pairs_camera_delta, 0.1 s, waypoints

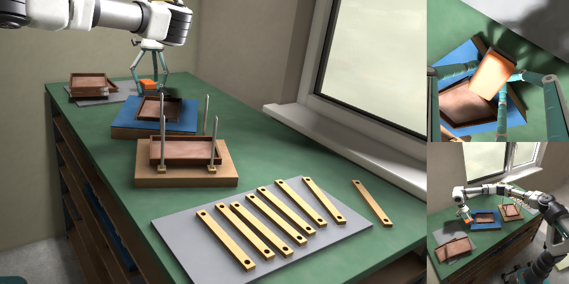R -223 -184 1312, -6 96 26, 86 -9 51, 36, tips 0 -42 199, 5 15 194, -5 14 194. Base. Camera 1290, 8 -89 -44

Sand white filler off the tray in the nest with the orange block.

position x=+2 y=+6 z=-11 rotation rx=+0.4 ry=+0.4 rz=+0.3 grip=-14 thumb thumb_x=+0 thumb_y=+36 thumb_z=-9 index index_x=-3 index_y=-16 index_z=-4 middle middle_x=+8 middle_y=-28 middle_z=-9 | base forward=+0 left=+0 turn_left=+0.0
